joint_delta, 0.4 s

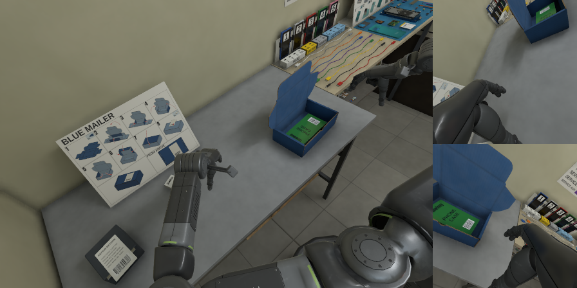R joints 35 58 -9 126 61 -90 32, 438 -291 952, 2 9 -100, 99 14 3, 96, tips 15 -11 124, 24 104 125, 6 104 125, -10 40 66, -21 39 59. L joints 83 77 -81 108 90 -51 -11, 476 326 896, 4 4 -100, -76 65 -1, 96, tips 15 9 124, 24 -103 125, 7 -103 126, -10 -40 66, -22 -39 60. Torso joints 240. Base. Camera 34 431 1575, 62 -19 -76, -45 -88 -14

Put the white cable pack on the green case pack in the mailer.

R502500500500500499500500t500500500r500500500l500500501 L519441493222710420128500t500501500i500500500m500500500r500500500l500500500 B500500500
